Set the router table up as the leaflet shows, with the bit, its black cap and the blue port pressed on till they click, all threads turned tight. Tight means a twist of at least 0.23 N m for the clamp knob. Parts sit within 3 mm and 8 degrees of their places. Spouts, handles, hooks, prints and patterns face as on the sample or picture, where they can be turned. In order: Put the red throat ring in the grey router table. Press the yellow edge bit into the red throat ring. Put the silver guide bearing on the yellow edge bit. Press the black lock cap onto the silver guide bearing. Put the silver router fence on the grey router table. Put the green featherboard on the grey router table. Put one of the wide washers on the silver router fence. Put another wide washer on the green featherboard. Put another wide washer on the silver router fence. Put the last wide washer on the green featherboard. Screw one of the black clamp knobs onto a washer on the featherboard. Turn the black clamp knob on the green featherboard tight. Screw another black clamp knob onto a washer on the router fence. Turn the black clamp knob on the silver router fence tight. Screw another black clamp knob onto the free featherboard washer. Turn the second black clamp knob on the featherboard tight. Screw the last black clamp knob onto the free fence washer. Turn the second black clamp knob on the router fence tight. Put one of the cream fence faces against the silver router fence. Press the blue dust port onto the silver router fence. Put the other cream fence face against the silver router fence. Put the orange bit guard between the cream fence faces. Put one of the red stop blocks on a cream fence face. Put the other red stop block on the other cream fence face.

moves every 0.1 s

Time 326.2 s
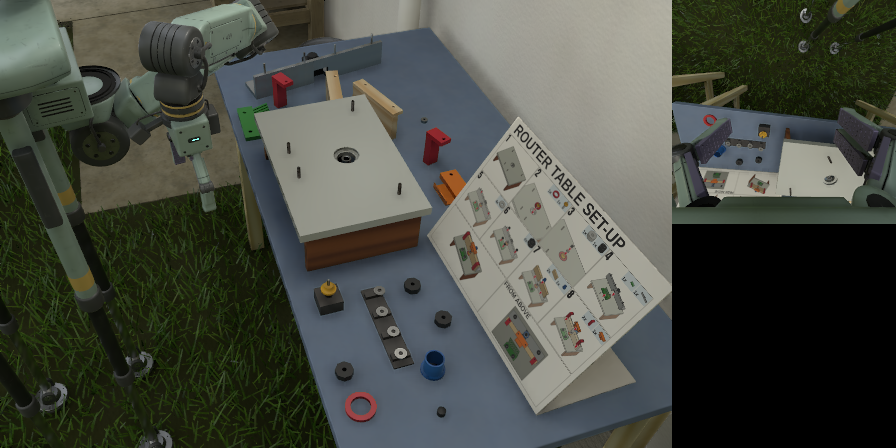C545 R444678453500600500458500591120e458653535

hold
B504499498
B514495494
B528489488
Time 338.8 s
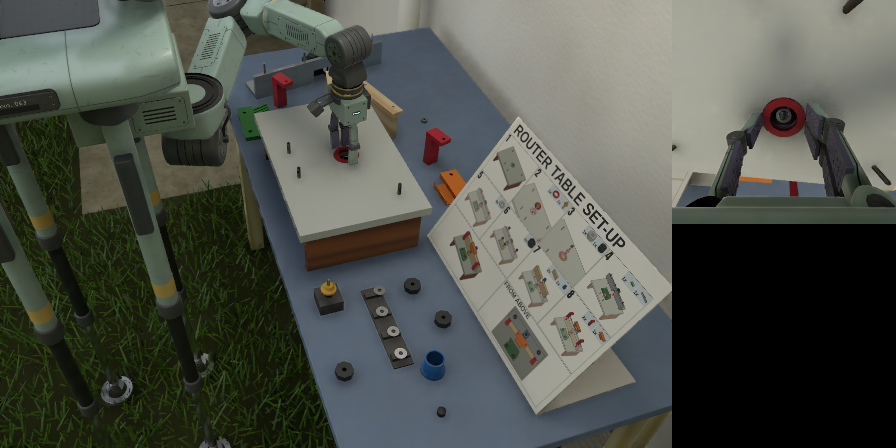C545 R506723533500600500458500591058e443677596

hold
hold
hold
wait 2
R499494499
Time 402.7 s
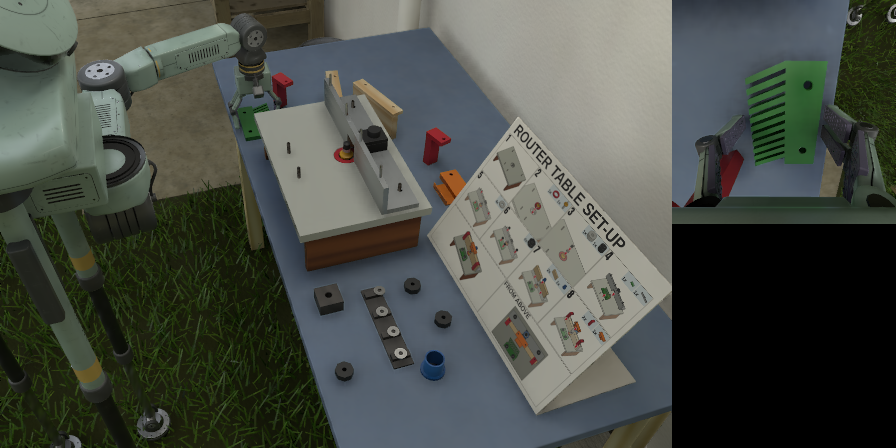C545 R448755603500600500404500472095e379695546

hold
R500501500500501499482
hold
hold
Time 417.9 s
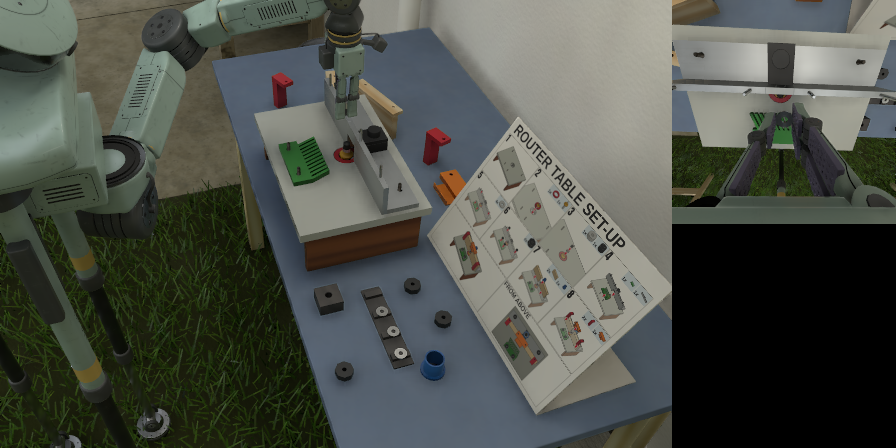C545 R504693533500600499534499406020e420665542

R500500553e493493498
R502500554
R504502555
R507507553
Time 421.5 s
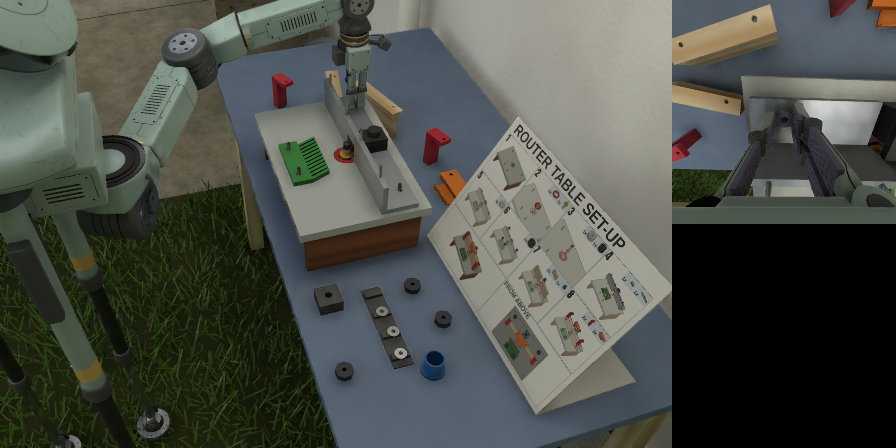C545 R510719574501600500533500406020e426677545

R500505500
R500504500
R500503500
hold
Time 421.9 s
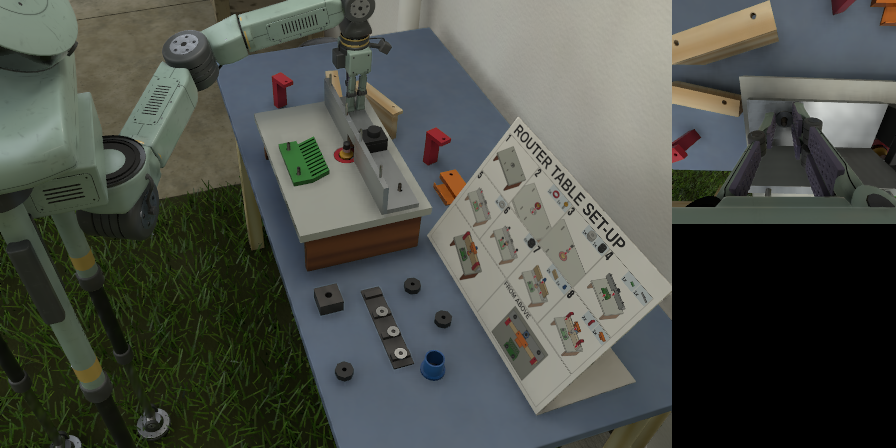C545 R510720574500600500533500406020e427678545

hold
hold
R500500500500500500512
hold
hold
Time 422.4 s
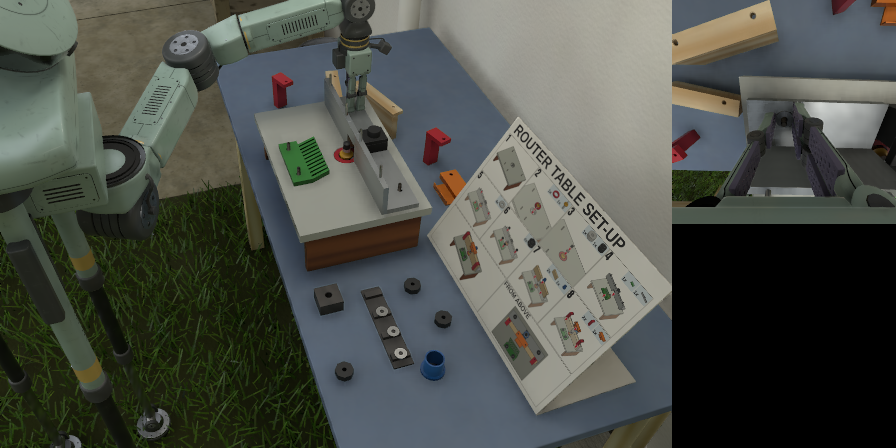C545 R510720574500600500533500406024e427678545

hold
hold
hold
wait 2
R500494500
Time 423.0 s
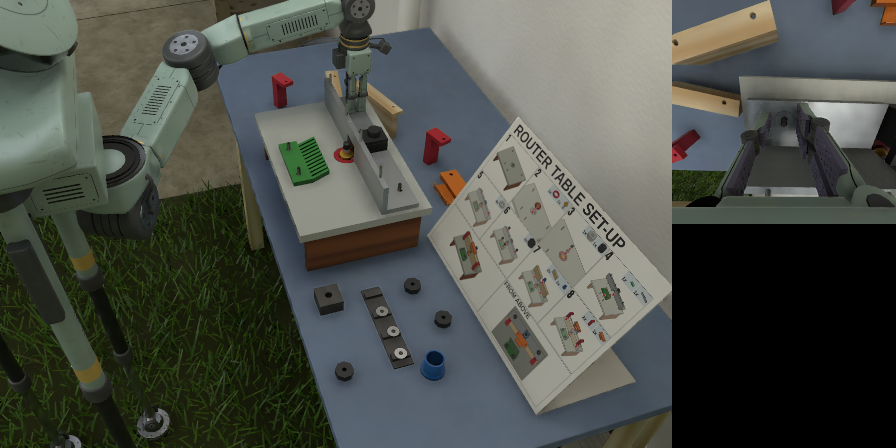C545 R510720574500600500533500406032e427678545

R501487499
R503477494
R506472486
R511472471
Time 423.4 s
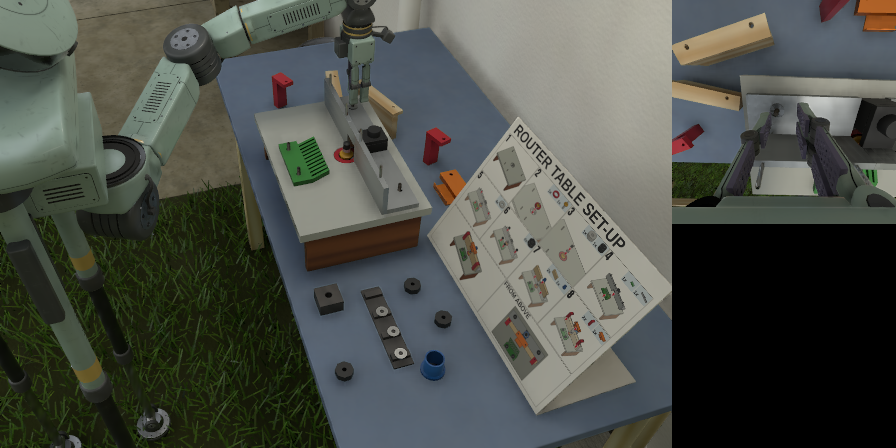C545 R511712571500600500533500406032e428673544

R516478458
R518483450
R518486447
R516487447
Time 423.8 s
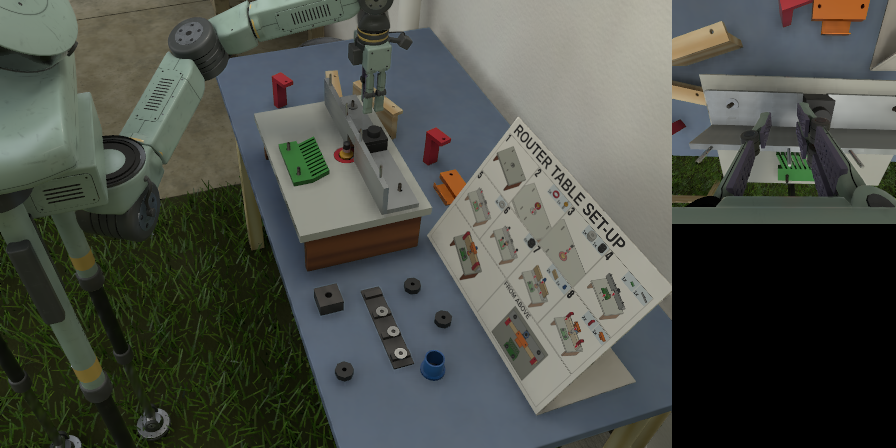C545 R518704551500600500533500406032e432668541

R514487447
R513486447
R512486446
R510488447
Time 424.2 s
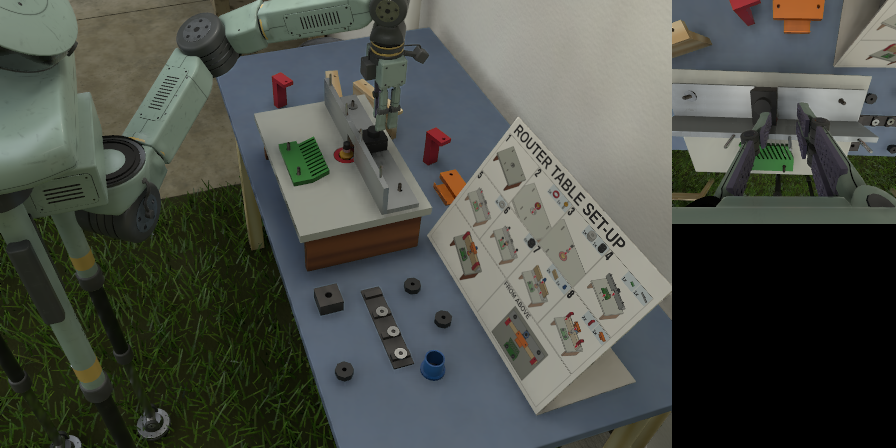C545 R524697526500600500533500406032e438664537

R509488445
R507490446
R505493443
R504496443e517495488
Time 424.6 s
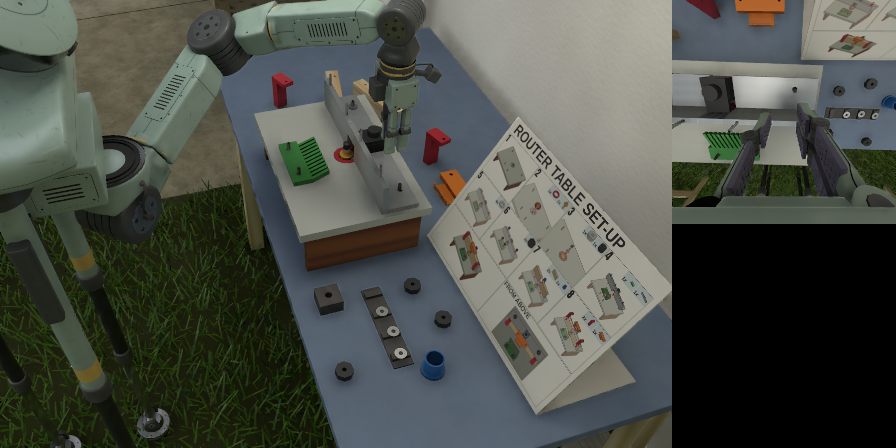C545 R527694502500600500533500406032e445659531

R503499444e518496487
R501504445e517497487
R499511445e517499488
R498522451500500500500
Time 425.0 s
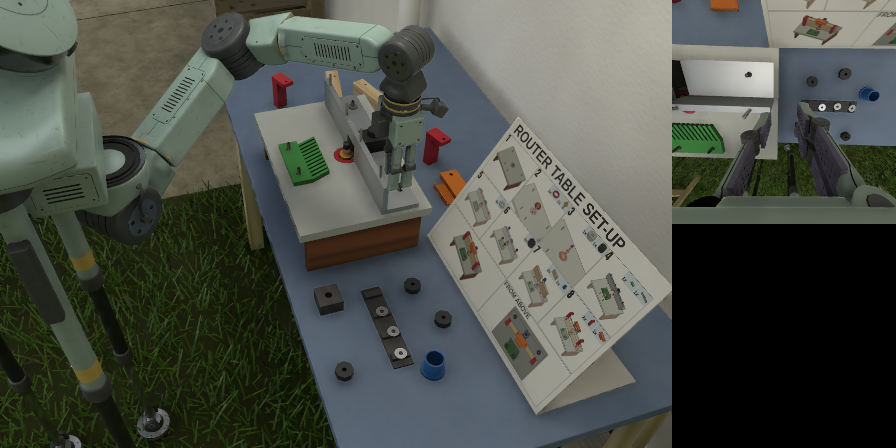C545 R527697478500600501533501406032e453658526

R497533457
R497542463
R497545466
R496546468
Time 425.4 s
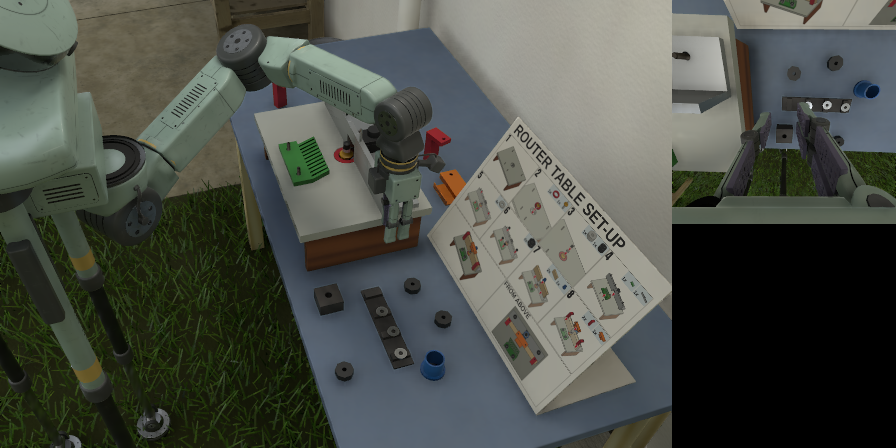C545 R526715463500600501533501406032e459662523

R496545470
R496542472
R496538474
R496533479
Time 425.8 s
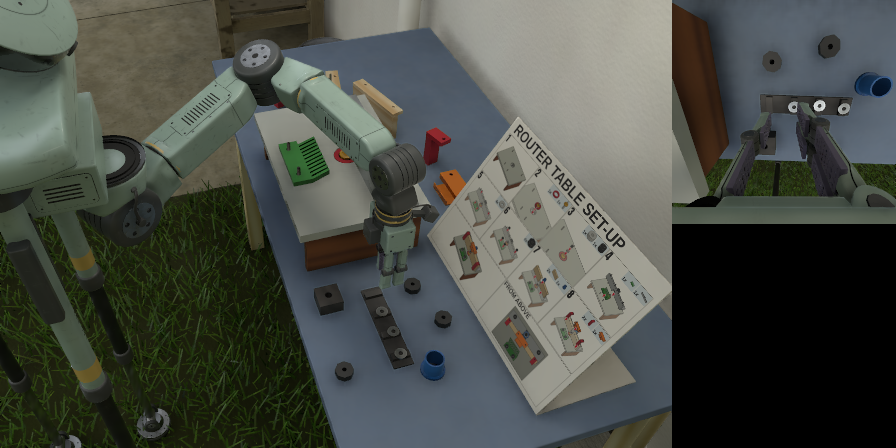C545 R524732451500600501533501406032e466668520

R497528484
R498522489
R498517493
R499511496
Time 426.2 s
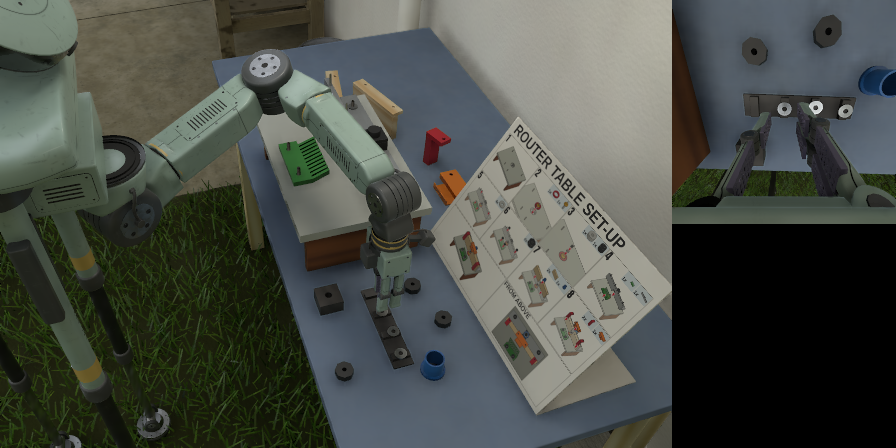C545 R523741447500600501533501406032e469672519

R499507498
R500503500
hold
hold
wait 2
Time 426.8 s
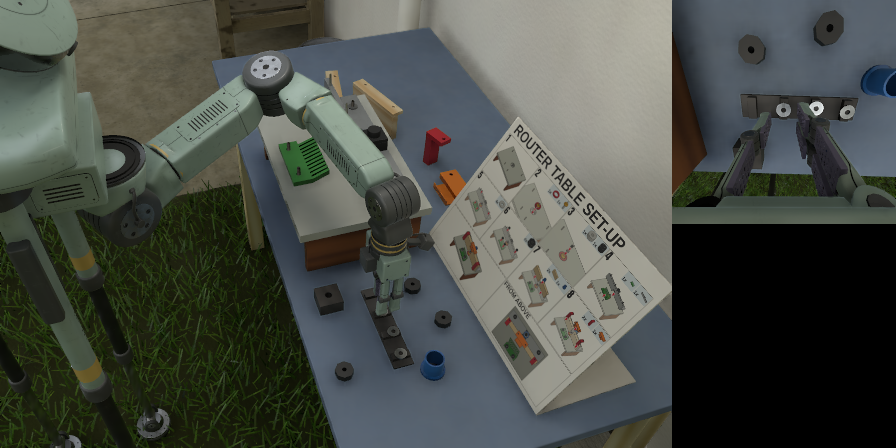C545 R523742446500600500533500406032e470673519

R500504500
R500509501
R500514501
R500516501500499499500e501511503
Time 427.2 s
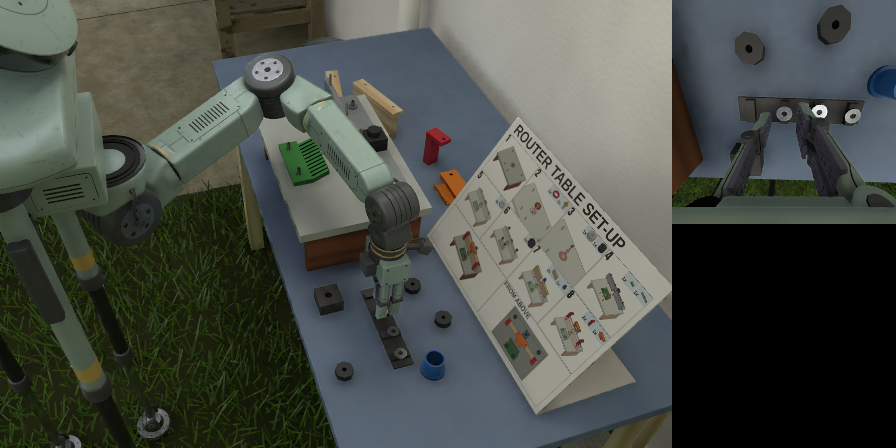C545 R523746447500600500533500406032e470675519

R500514500
R500511500
R500506500
R500504500
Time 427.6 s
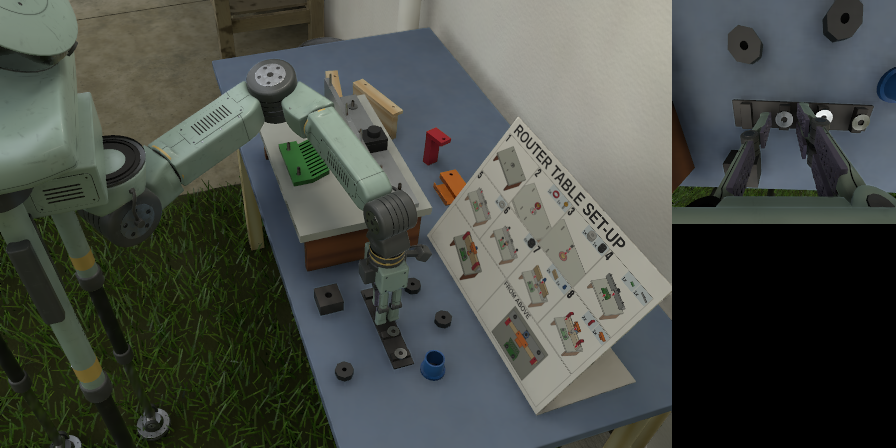C545 R523751447501600500534500406032e471678519

hold
hold
R500500500499500500485
hold
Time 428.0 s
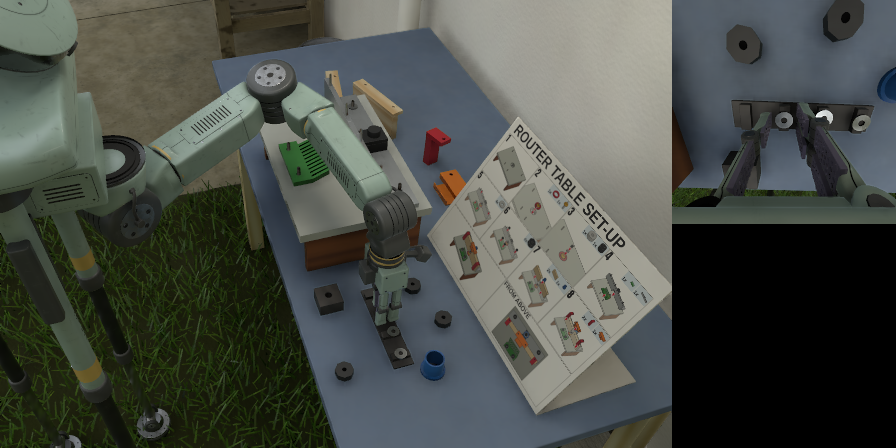C545 R523751447501600500534500406029e470678520

hold
hold
hold
hold
R500500500500500500495
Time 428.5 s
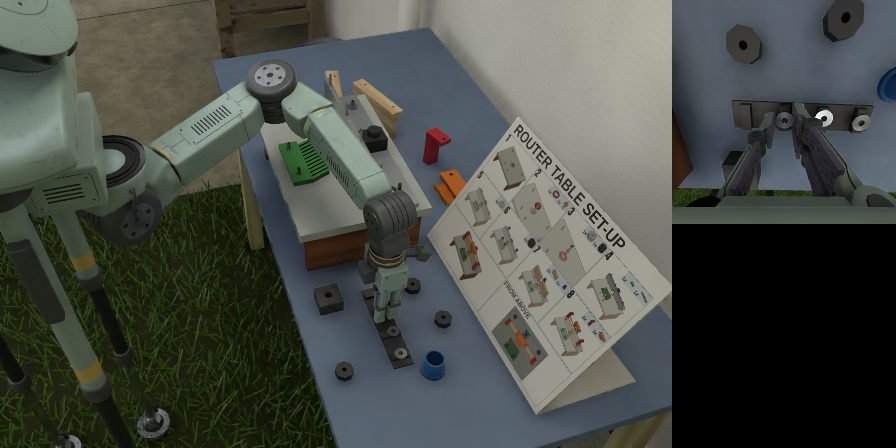C545 R523751447501600500534499406021e470679520

hold
hold
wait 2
R500494500
R499488501
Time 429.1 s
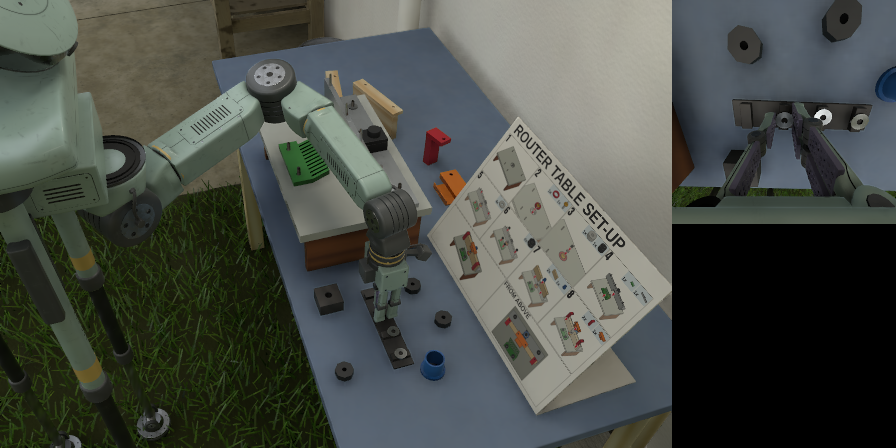C545 R523749447501600500534499406021e470678520

R497479505
R494471510
R490465517
R486461524
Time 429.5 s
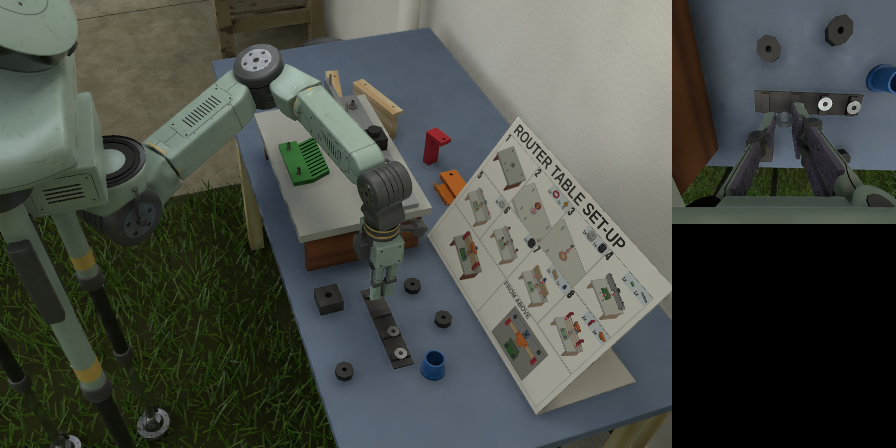C545 R521739451501600499534499406021e465672523

R483460529501500501500
R481461532
R479466535
R477472539
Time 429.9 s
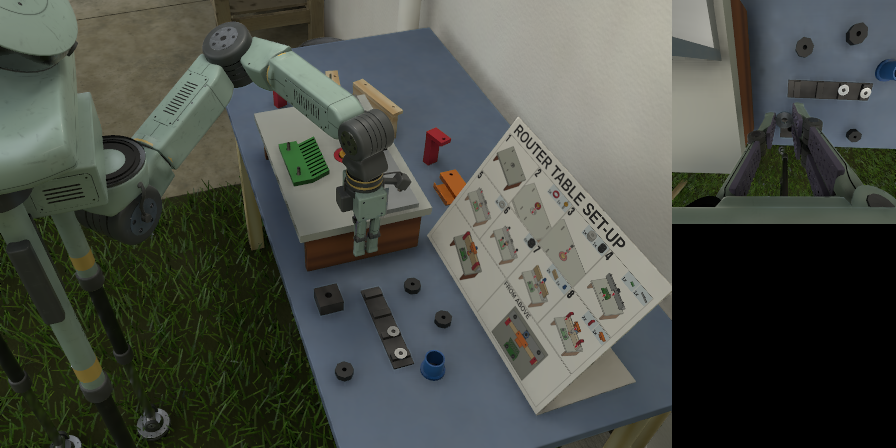C545 R512721466501600500534500406021e451665530

R475480543
R474486545e456504522
R473490546
R473492545
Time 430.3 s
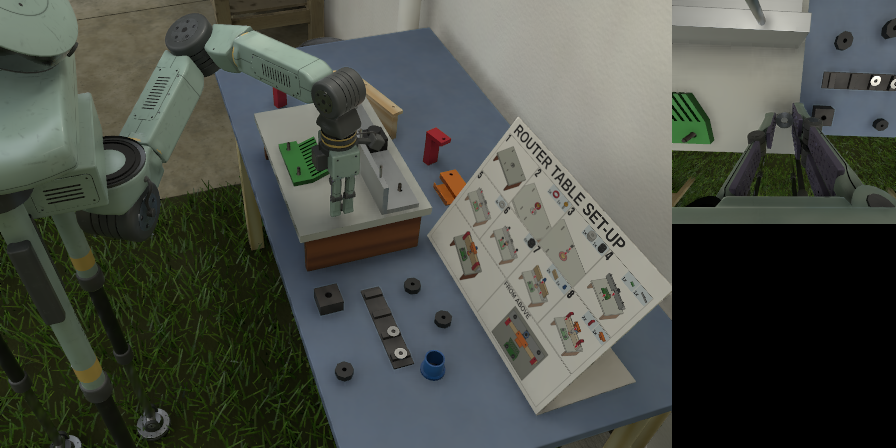C545 R500715485501600500534500406021e432666540

R473493545
R473493547
R473493547
R473494545
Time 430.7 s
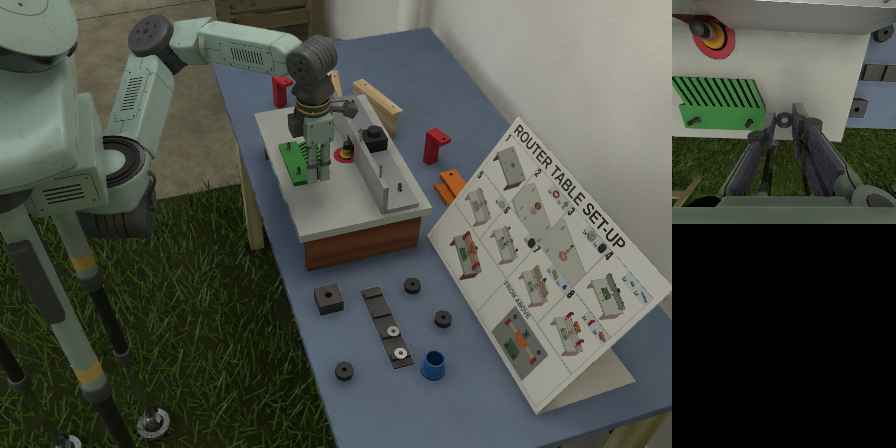C545 R490712502501600500534500406021e412669545

R474495545e458502501
R475496544e457495497
R476497541e463497496
R479498536
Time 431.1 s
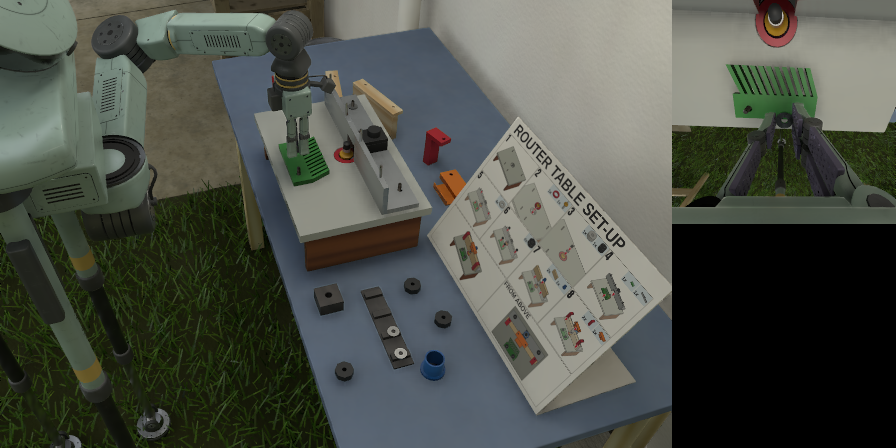C545 R478710523500600500534500406021e394670545

R482499530
R486501524e481497495
R490505517e485492494
R493506511e490493495
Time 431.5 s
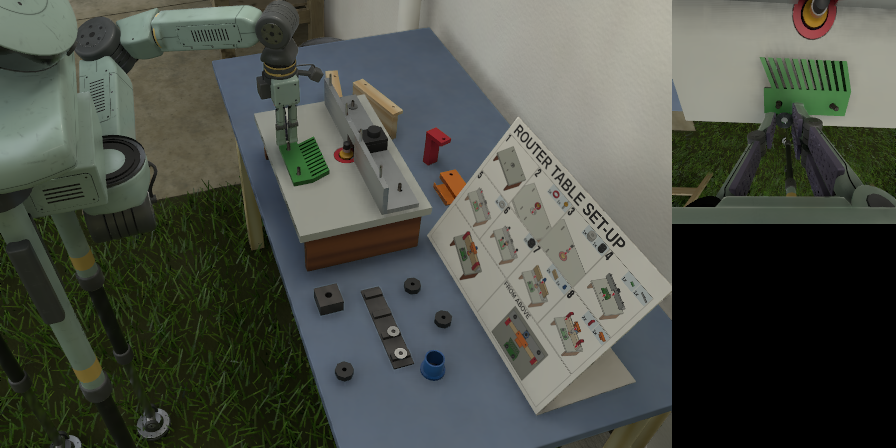C545 R473711532500600500534500406021e386670543

R496506507e494497497
R498504503e498500499
R500502501
hold
hold
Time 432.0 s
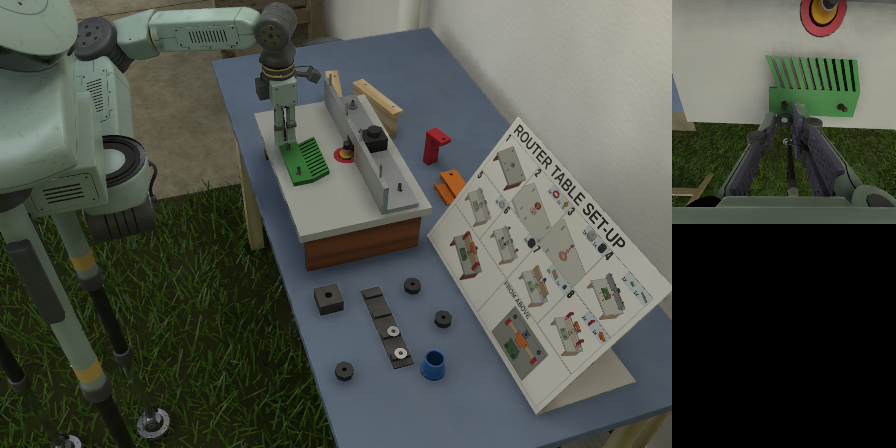C545 R472713533500600500534500406021e384669542

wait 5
R503501501500500501500
R506503502
R507505503
R505505502
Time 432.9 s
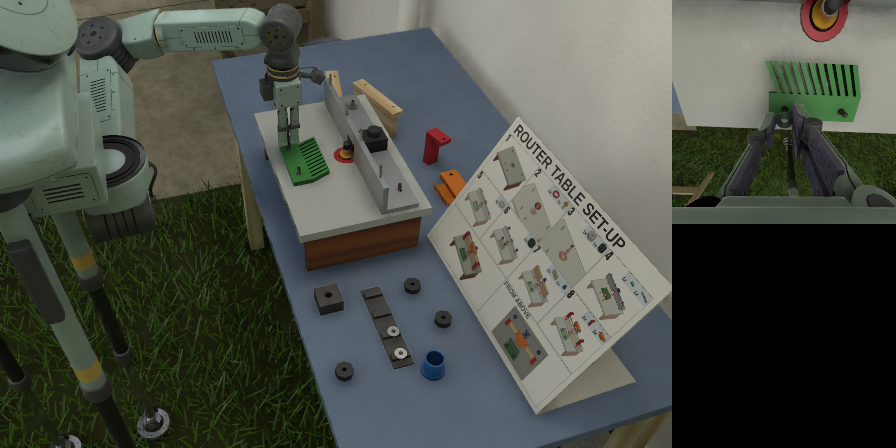C545 R474714534499600500534500406021e386669543

R502503501
R500502500
hold
hold
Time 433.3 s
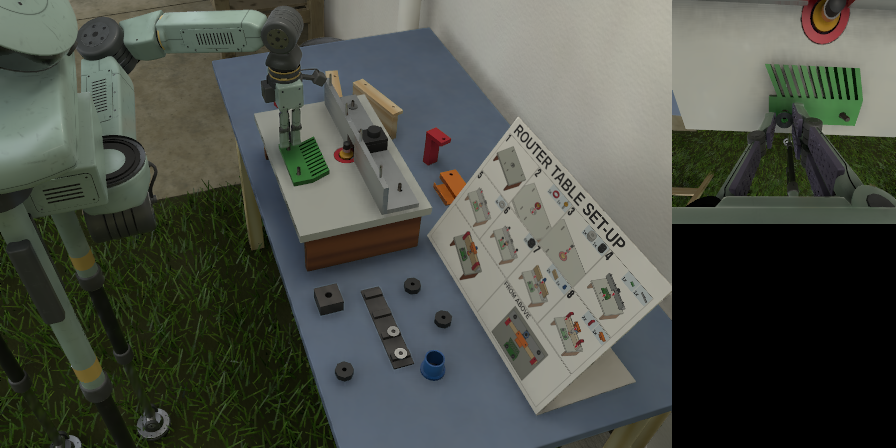C545 R474715534499600500534501406021e386670543

hold
R500501500
R501503500
R501505500
R500506500
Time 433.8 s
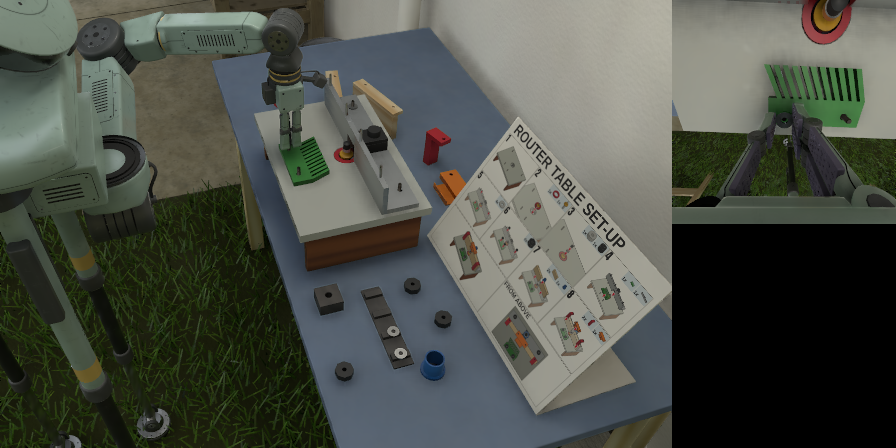C545 R475717534499600500534501406021e386670543

R500506500
R500506500
R500505500
R500505500499500499500
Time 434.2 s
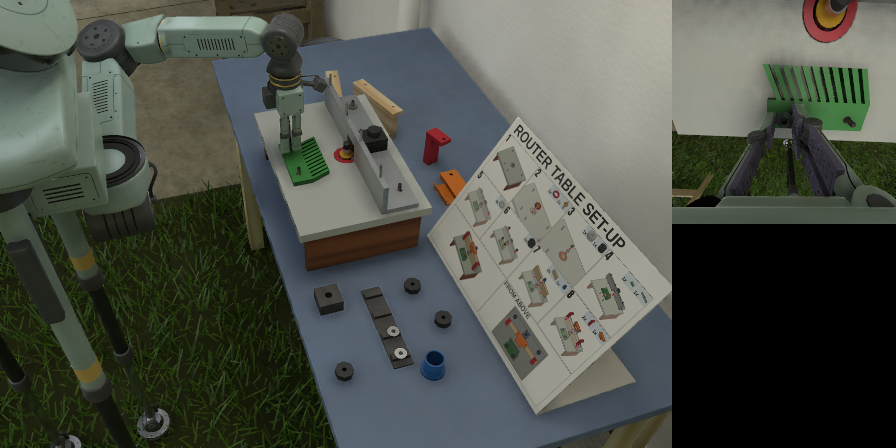C545 R475719534499600500534500406021e386671544

R500504500
R500503500
R500502500
hold
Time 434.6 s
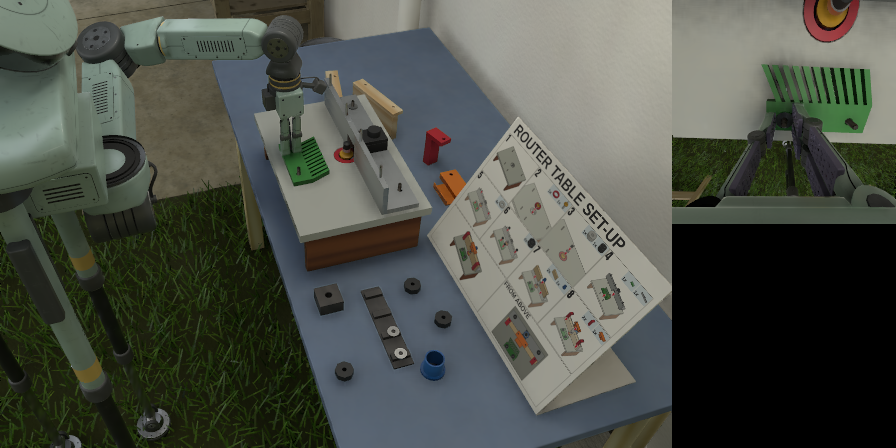C545 R475720534500600499534499406021e386673544

hold
hold
R500500500500500500511
hold
hold
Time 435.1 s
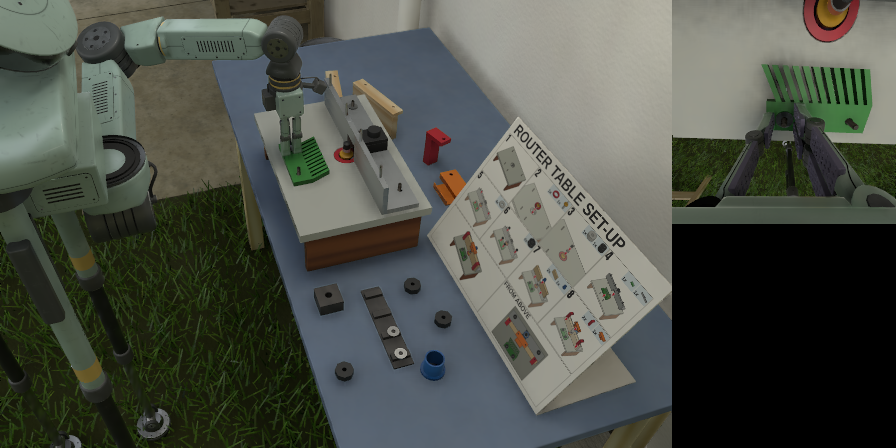C545 R475720534500600499534499406028e386673544

hold
hold
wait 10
R500494500
R500487499
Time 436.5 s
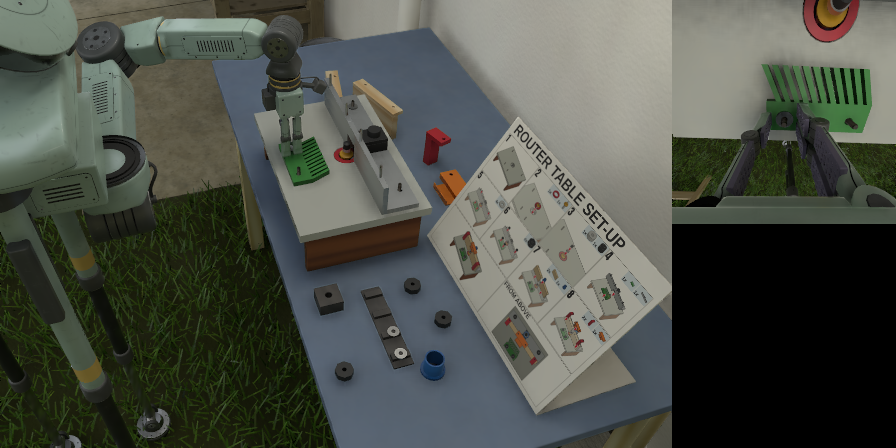C545 R475720534500600499534499406032e386672544

R504479493
R509476485
R516483470
R523493458
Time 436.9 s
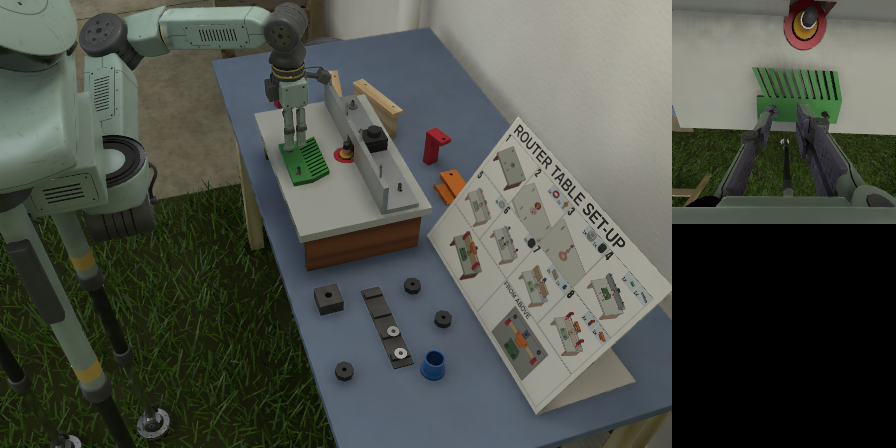C545 R478711528500600499534499406032e391667543

R527501452
R527504450
R526505450e543492497
R527505450e549505500
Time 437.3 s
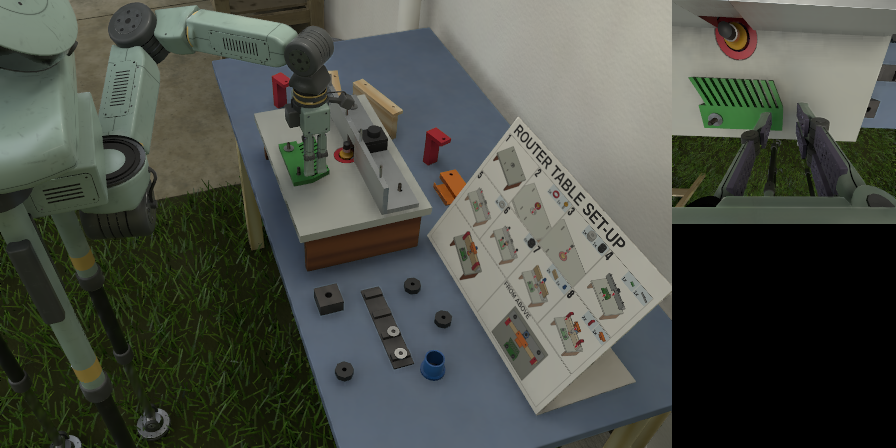C545 R489712507500600500534500406032e407661542

R527507451e551507498
R527508451500501500500e550500492
R526508452e552504489
R527509451e553511488
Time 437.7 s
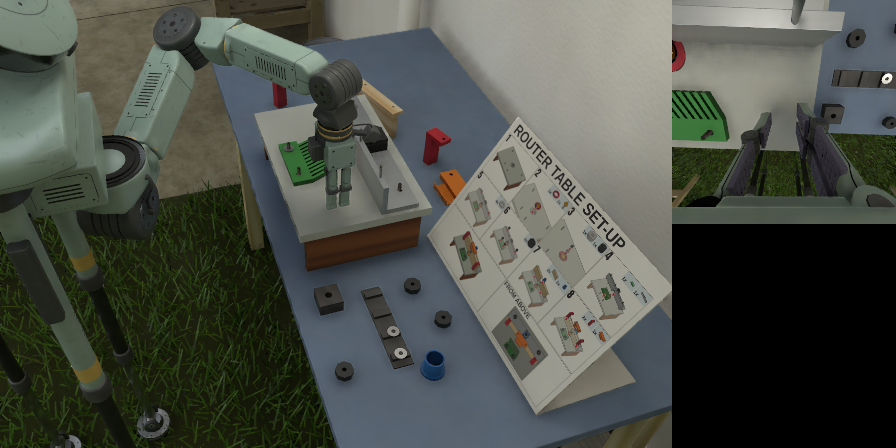C545 R501715486499600501533501406032e430663539

R527511451e551508484
R526512452
R525515452
R525519455
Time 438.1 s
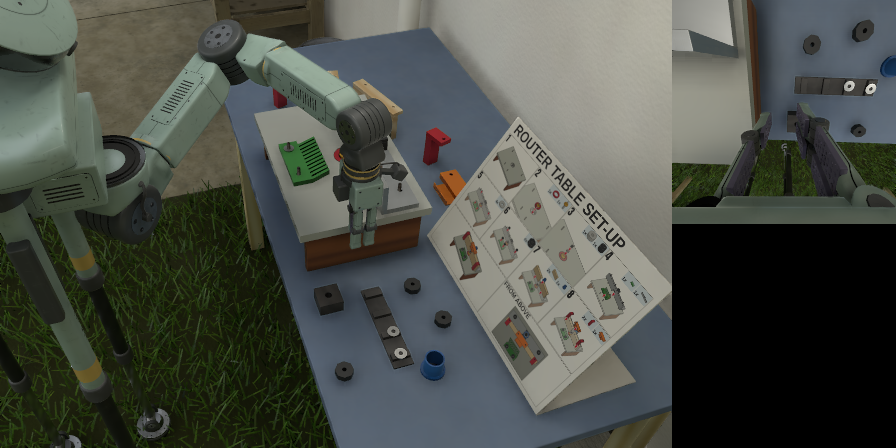C545 R511720467499600500533501406032e451665530

R524523457
R523526458
R521525462
R519523466
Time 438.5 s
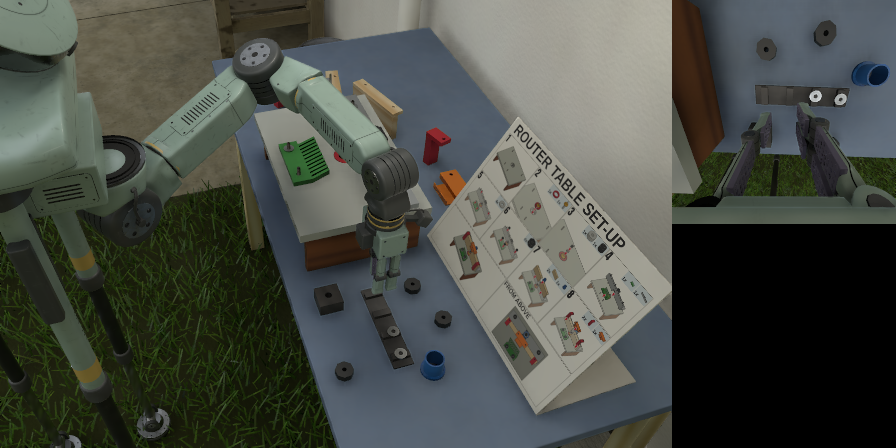C545 R522731447499600501533501406032e468668518

R516521473
R513519477
R509517485
R505514491
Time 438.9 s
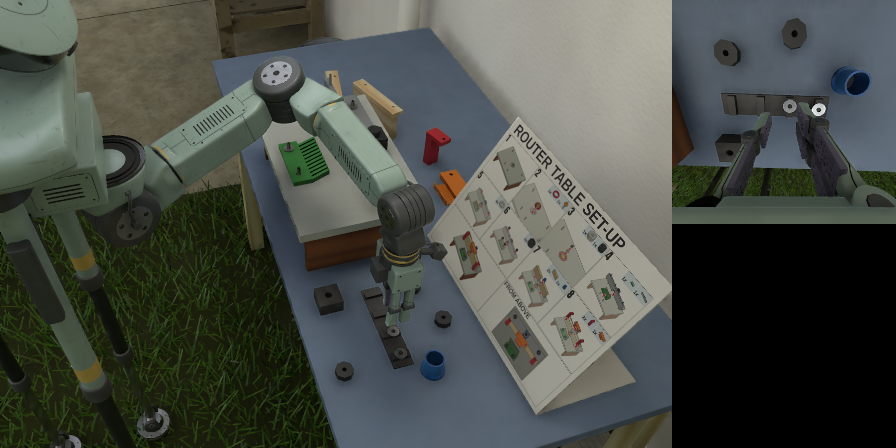C545 R527739437499600500533501406032e476672510

R503510495
R502506498
hold
hold
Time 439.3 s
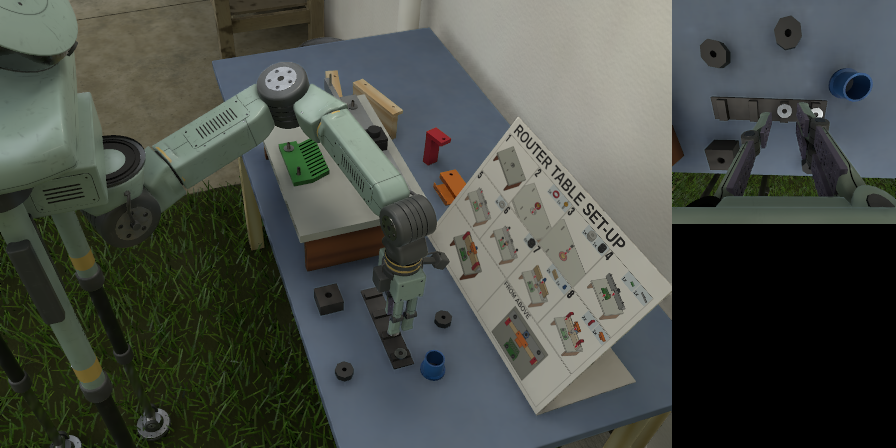C545 R528742435500600500533500406032e477673509

hold
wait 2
R499505499
R498510499
R498514499
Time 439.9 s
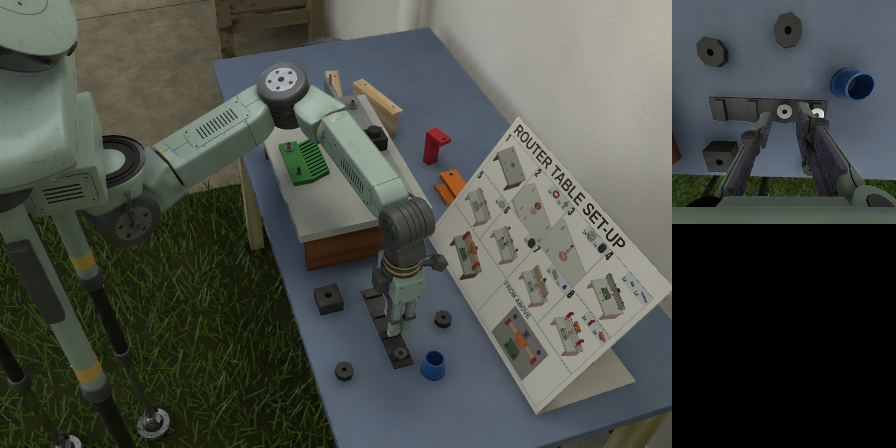C545 R528744435499600500533500406032e477674509

R499516500
R500514500
R500511500
R500507500
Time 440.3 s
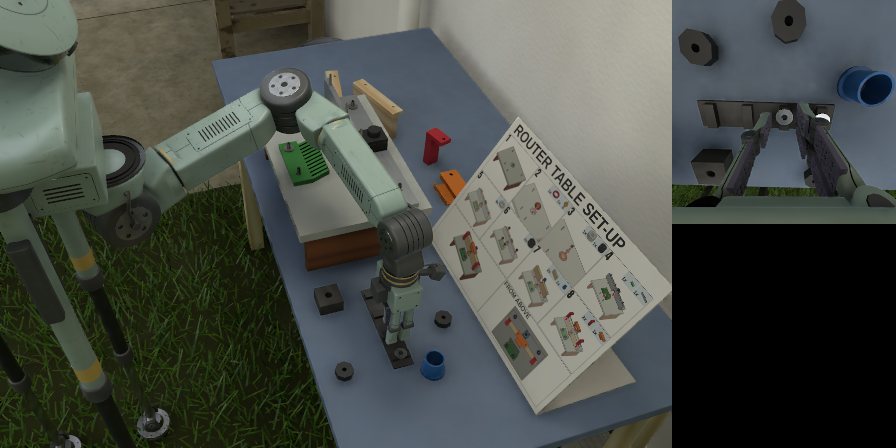C545 R528750435499600500533500406032e478677509

R500504500500499499500
hold
R500500501500500500500
hold
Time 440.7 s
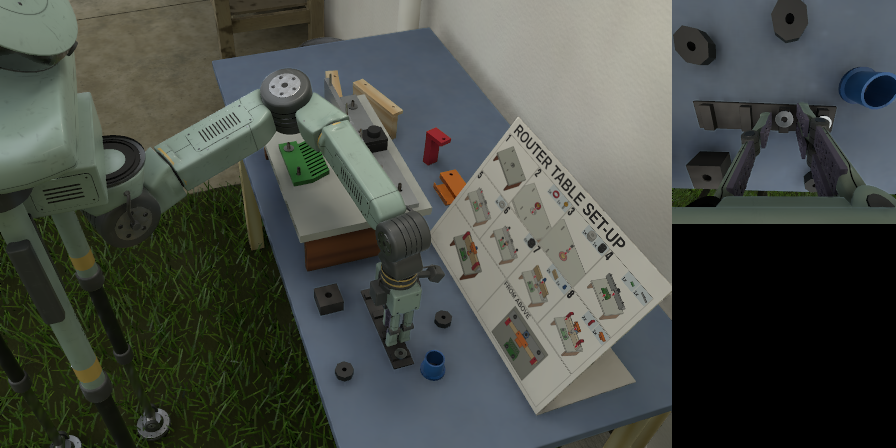C545 R528751435500600500534500406032e478677510

R500500500500500500486
hold
hold
hold
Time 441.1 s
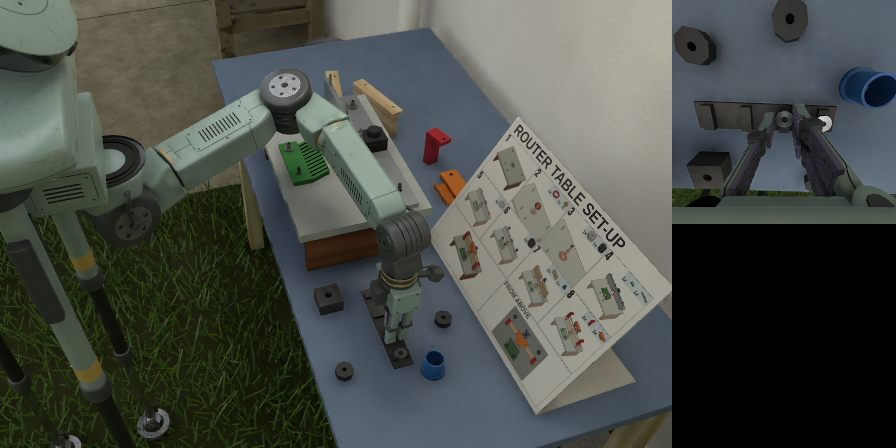C545 R528751435500600500534500406021e478677510

R500500500500500500494
hold
hold
hold
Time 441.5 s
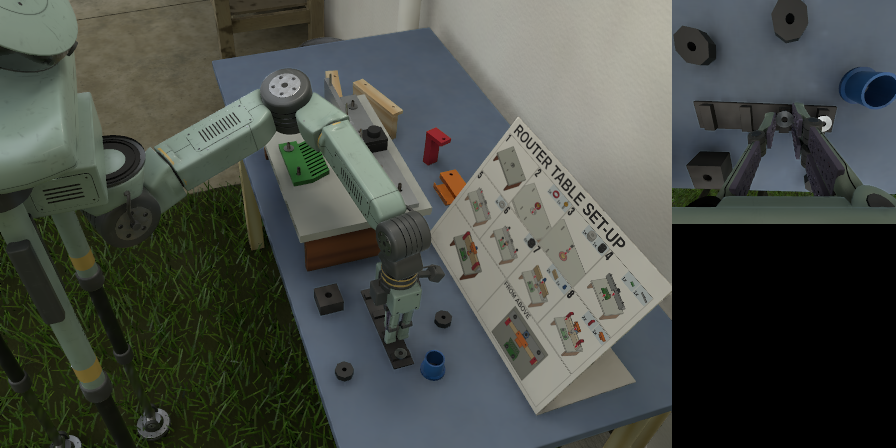C545 R528751435500600500534500406020e478677510

R500494500
R500487501
R500478506e495495505
R501470513e491491508
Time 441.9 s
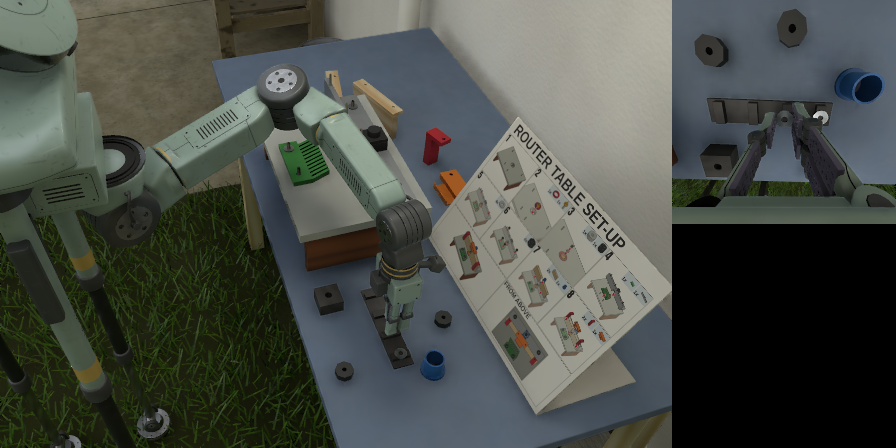C545 R528744437500600500534500406020e477675511

R501465522e486486512
R501460531e480481516
R501459536
R502460538
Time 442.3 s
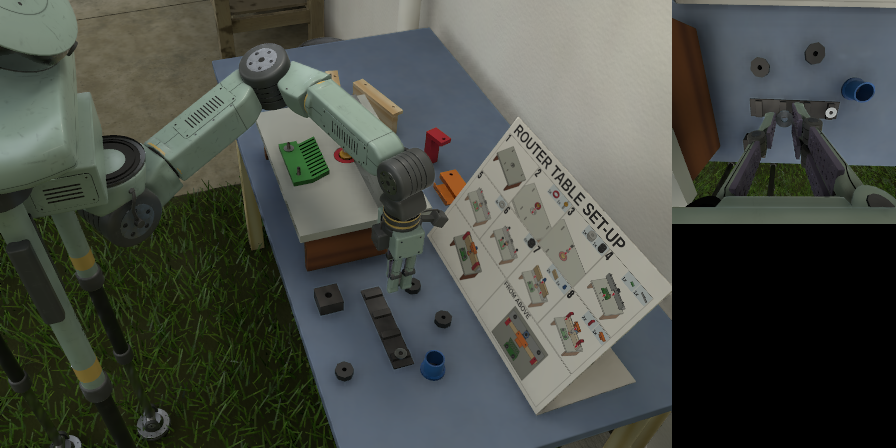C545 R528727450501600500534500406020e469669517

R502460538
R502461538
R501461538
R502460539
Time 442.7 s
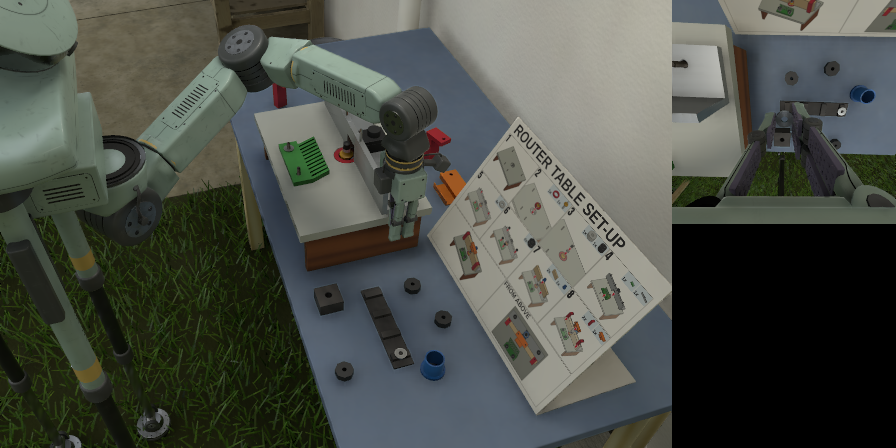C545 R529713464500600500534500406020e460662522

R502462538
R502463539
R502467543
R502474546
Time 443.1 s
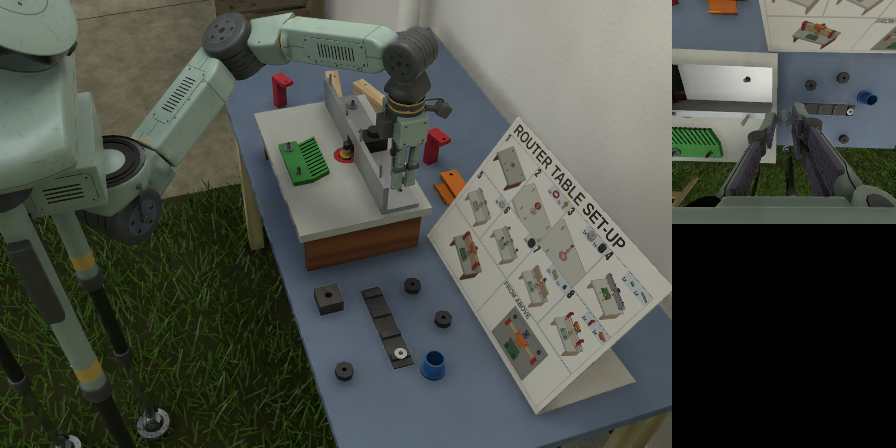C545 R530695484500600500534499406020e453658525

R502487548
R502501547
R502520533
R501533515
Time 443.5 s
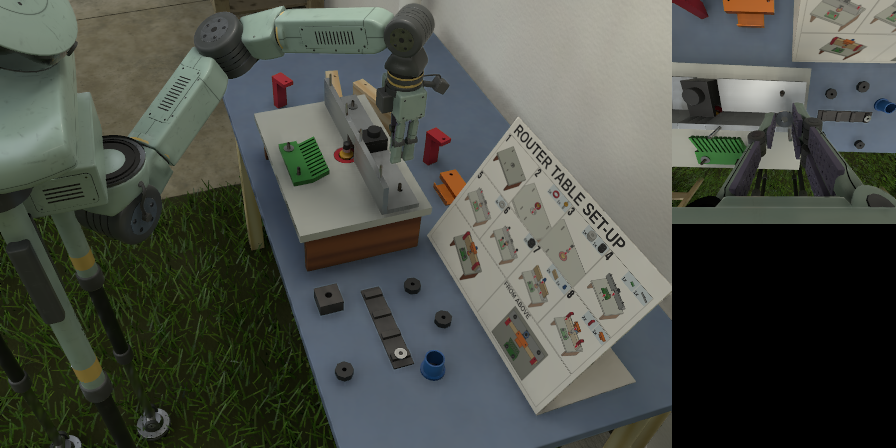C545 R530698500500600500534500406020e448660529

R500536504
R500531500
R500523500
R500518500
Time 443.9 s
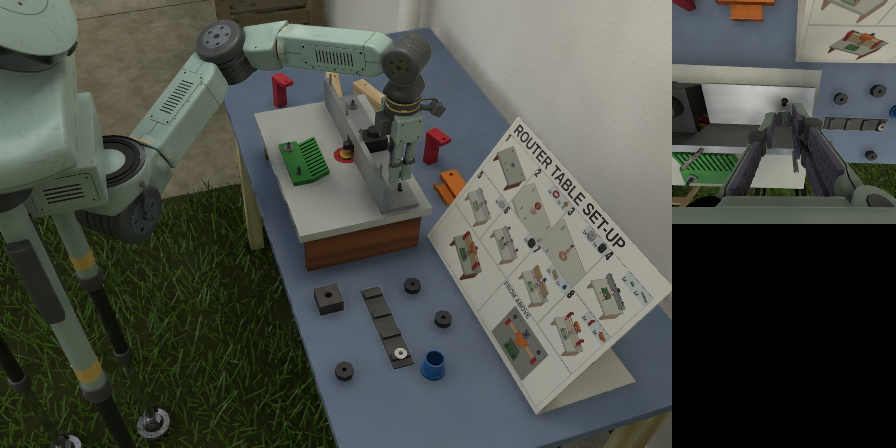C545 R530710501500600500534500406020e448665533

R500511500
R500506500
hold
R500501499
